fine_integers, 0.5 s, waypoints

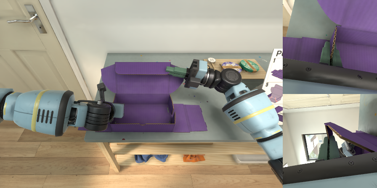R 591 -104 181, 23 97 4, 15 0 -99, 2. L 539 115 24, 69 -7 -72, -10 -100 0, 3. Base. Head 0 50. Camera 182 0 527, 65 0 -76, 0 -100 0
59050,-10396,18130,-15382,663,-3061,210,53920,11479,2422,28748,-1415,11624,261,0,0,0,10,8699

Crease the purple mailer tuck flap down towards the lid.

57594,-10471,18858,-15534,1338,-2604,292,53901,11551,2016,28758,-1463,11735,316,-4,1,-1,14,8697
